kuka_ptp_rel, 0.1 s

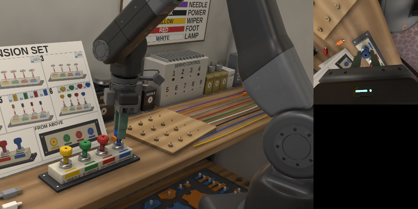R joints -43 39 99 0 42 128, 425 253 82, 0 0 -100, -100 -9 0, 26. Torso joints 462. Base. Camera -448 431 492, 90 -28 -34, -25 -96 11

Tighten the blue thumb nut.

PTP_REL {A1 -0.01, A2 0.00, A3 0.02, A4 -0.04, A5 -0.01, A6 12.07}
GRIP(12.9)
